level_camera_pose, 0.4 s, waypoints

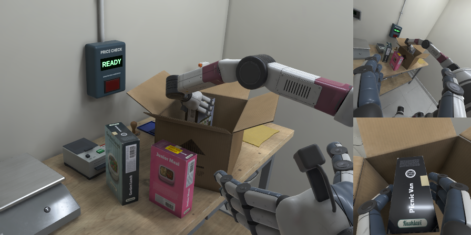R 130 493 1271, 47 55 69, 82 0 -57, 72, tips 0 -46 145, 23 43 147, 0 44 147, -23 44 147. L 149 221 352, -11 11 99, 91 -40 14, 126, tips 0 76 145, 23 -74 147, 0 -74 147, -23 -74 147. Camera 708, 3 40 92, 100 -7 0
R533623568547555569582500443072t500500500i500500500m500500500r500500500 L537555338489511599591460514126t500500500i500500500m500500500r500500500

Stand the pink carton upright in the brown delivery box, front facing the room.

R532613567547555569582500443073i500501500m500501500r500501500
